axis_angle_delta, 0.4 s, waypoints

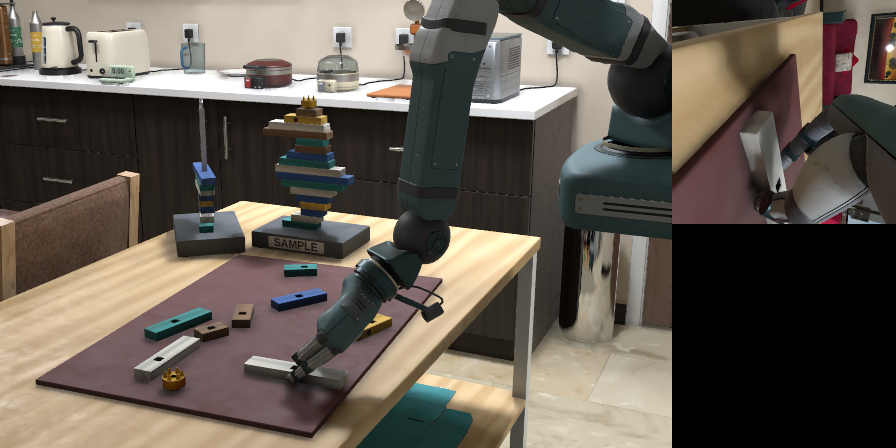R 409 433 22, 67 6 -74, -8 100 0, 14, tips 15 26 125, 15 66 126, 7 44 68. Base. Camera -113 1377 526, 43 -86 -27, -90 -44 -1

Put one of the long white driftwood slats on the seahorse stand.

position: 3.1 -1.8 4.0; rotation: 0.25 0.80 -0.55 0.8; gripper: 0.0; thumb: 0.2 2.1 -0.6; index: 0.3 -2.0 -0.7; middle: 0.0 0.0 -0.2
base: 0.0 0.0 0.0
